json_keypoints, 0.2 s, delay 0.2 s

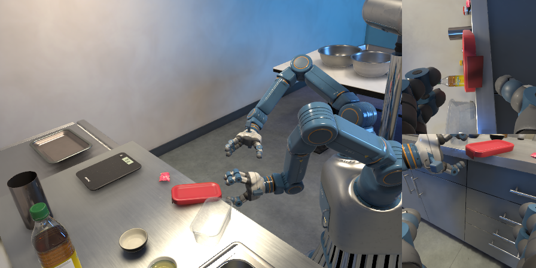R 498 -64 -4, 29 92 -26, 95 -31 0, 110, tips 0 -67 116, 15 66 117, -15 66 117. L 544 197 6, 98 22 3, 3 2 -100, 59, tips 0 42 116, 15 -40 117, -15 -40 117. Camera 477 1164 751, 14 -87 -47, -99 -10 -10
{"right": {"points": [462.9, -174.7, 27.4, 436.2, -44.6, -4.2, 560.3, -84.4, -4.5], "thumb": [0.0, -67.3, 116.0], "index": [15.3, 65.6, 117.4], "middle": [-15.1, 65.8, 117.3]}, "left": {"points": [427.0, 170.8, 2.7, 545.1, 197.8, -33.2, 543.1, 196.0, 45.8], "thumb": [0.0, 41.5, 115.6], "index": [15.3, -40.3, 117.5], "middle": [-15.0, -39.9, 117.3]}}

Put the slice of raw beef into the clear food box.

{"right": {"points": [463.0, -174.8, 27.4, 436.5, -44.7, -4.2, 560.3, -84.5, -4.5], "thumb": [0.0, -67.2, 116.1], "index": [15.3, 65.5, 117.5], "middle": [-15.0, 65.7, 117.2]}, "left": {"points": [408.7, 166.7, 2.6, 526.8, 193.8, -33.5, 524.8, 192.0, 46.0], "thumb": [0.0, 41.8, 115.6], "index": [15.4, -41.0, 117.4], "middle": [-15.0, -40.4, 116.9]}}
